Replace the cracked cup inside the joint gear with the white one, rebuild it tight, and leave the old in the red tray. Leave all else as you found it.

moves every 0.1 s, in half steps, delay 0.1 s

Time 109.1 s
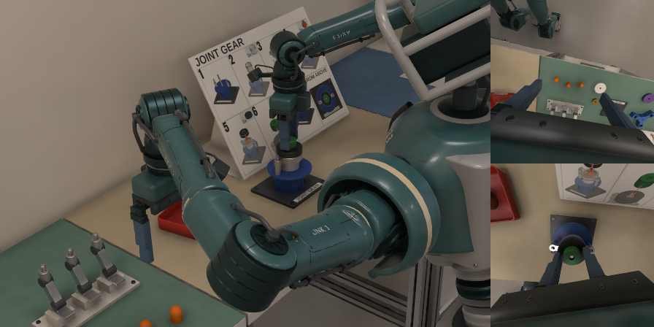C531 R514718637500600500504500600040e587650653 L466688504501600500436500423110e496649437

R500500500500380500500
R500500500500380500500
R501500498498380499500
R500500500498380499500e498514504
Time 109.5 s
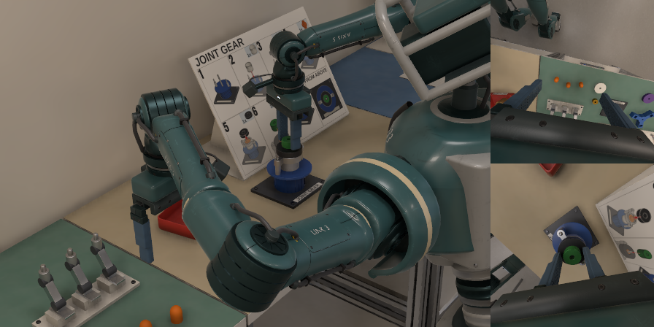C531 R514718637500600500425500566040e587653654 L466688504501600500436500423110e496649437

R500500500500380500500
R500500500499380502500
R500500500500380500500e501510503
R500502500500378500500
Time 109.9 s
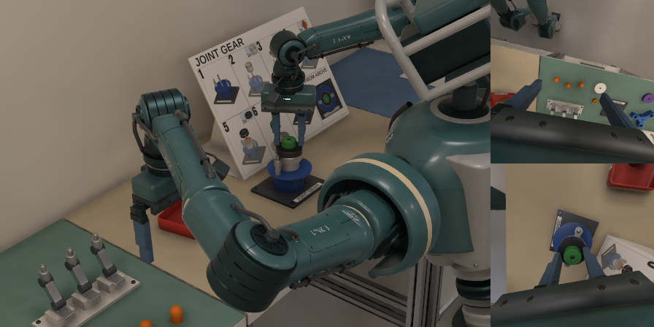C531 R514718637500600500401500484040e587656655 L466688504501600500436500423110e496649437

R498500499500378500500
R500500500498380499500
R500500500500380500500e499508502
R500500500500380500500
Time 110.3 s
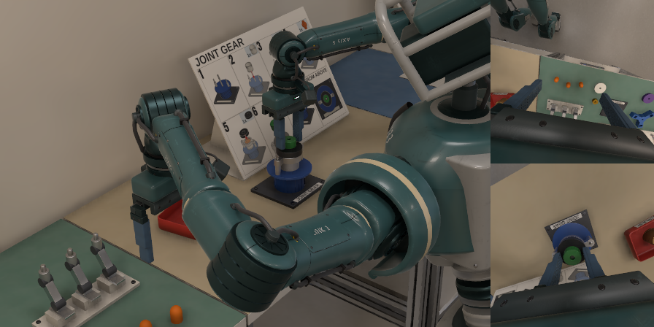C531 R514718637500600500442500419040e587659656 L466688504501600500436500423110e496649437

R500500500500388500460
R500500500500430500500
R500500500500474500500
hold
